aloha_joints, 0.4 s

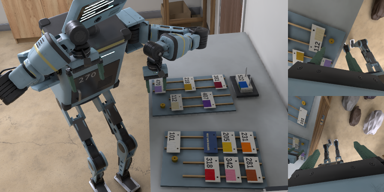R joints 141 37 -70 106 -60 115 -101, 398 -167 363, 0 0 -100, 0 -100 0, 110. L joints 105 51 -71 141 92 -101 59, 332 191 121, 0 0 -100, -50 -87 0, 66. Torso joints 396. Base. Camera 1445 -584 1088, -68 43 -59, 59 81 -9
[1.837, 0.887, -1.247, 2.453, 1.602, -1.771, 1.027, 0.60, 2.454, 0.645, -1.222, 1.853, -1.052, 2.011, -1.755, 1.00, 0.396, 0.000, 0.000, 0.000]

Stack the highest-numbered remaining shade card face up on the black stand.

[1.837, 0.886, -1.247, 2.454, 1.602, -1.771, 1.028, 0.60, 2.454, 0.645, -1.222, 1.854, -1.052, 2.011, -1.755, 1.00, 0.396, -0.060, 0.066, -0.050]
